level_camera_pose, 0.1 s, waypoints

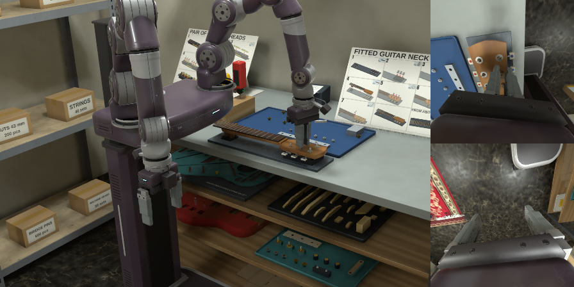R -166 681 1201, 0 100 0, 63 0 78, 94. L 251 688 1624, 0 100 0, -85 0 -53, 14. Base. Camera 767, -2 39 92, 100 5 0
R458670550500600500563500578094 L563672656500600500415500447014 B500500500

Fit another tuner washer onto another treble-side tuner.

R459670550 L563673656500600500415500447010
